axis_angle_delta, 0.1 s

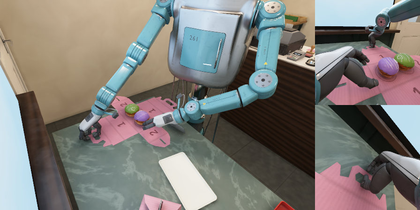R 612 -301 -4, 1 0 -100, 90 -43 1, 4, tips 17 32 107, 18 58 108, 6 44 70. L 414 -93 45, -19 -68 -71, -93 36 -11, 63, tips 15 -7 124, 21 -85 126, 4 -86 125. Base. Camera 991 259 641, -71 -40 -58, -51 86 3

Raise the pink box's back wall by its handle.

right position: -0.2 -0.1 -0.1; rotation: -0.29 -0.96 0.00 1.1; gripper: 0.0; thumb: 0.2 1.5 -0.8; index: 0.3 -1.5 -0.9; middle: 0.0 0.0 -0.3
left position: -0.4 -1.3 -0.7; thumb: 0.0 0.0 0.0; index: 0.0 0.0 0.0; middle: 0.0 0.0 0.0
base: 0.0 0.0 0.0
